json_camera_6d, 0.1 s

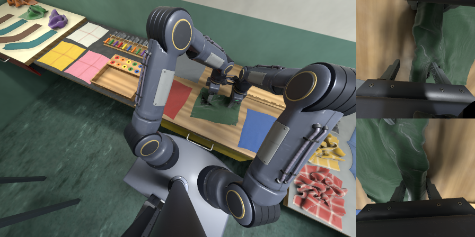R 309 -97 726, 0 41 91, 27 -88 39, 46. L 195 -148 731, 0 40 92, -28 88 -39, 74. Base. Head 30 66. Camera 1463, 0 -40 -91
{"right": {"position": [0.309, -0.097, 0.726], "rotation": [-0.963, -0.246, 0.108, 0.269, -0.879, 0.394], "gripper": 0.046}, "left": {"position": [0.195, -0.148, 0.731], "rotation": [0.960, 0.255, -0.114, -0.279, 0.879, -0.386], "gripper": 0.074}, "base": [0.000, 0.000, 0.000], "head": [0.519, 1.154]}

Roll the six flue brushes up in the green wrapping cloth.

{"right": {"position": [0.310, -0.097, 0.728], "rotation": [-0.961, -0.254, 0.112, 0.278, -0.879, 0.389], "gripper": 0.043}, "left": {"position": [0.195, -0.141, 0.741], "rotation": [0.960, 0.256, -0.112, -0.279, 0.879, -0.386], "gripper": 0.074}, "base": [0.000, 0.000, 0.000], "head": [0.519, 1.154]}
